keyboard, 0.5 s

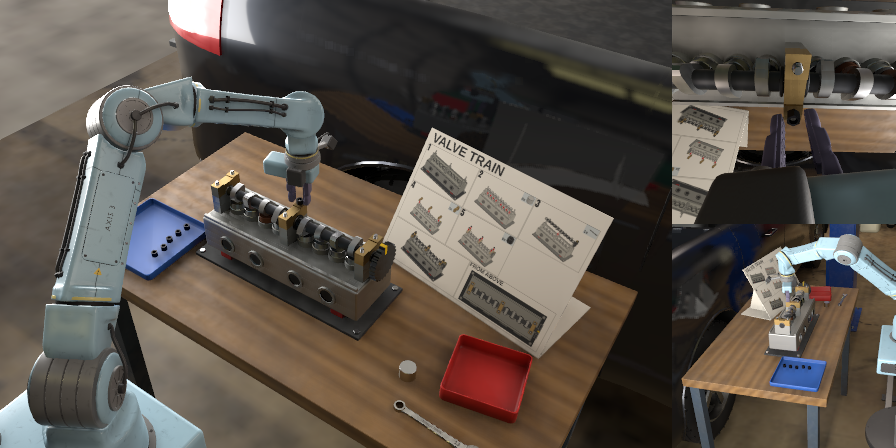R -66 838 1084, 0 100 0, -93 0 36, 21. Base. Camera 1030, 0 64 77, 100 0 0

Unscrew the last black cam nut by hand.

> a4 e13
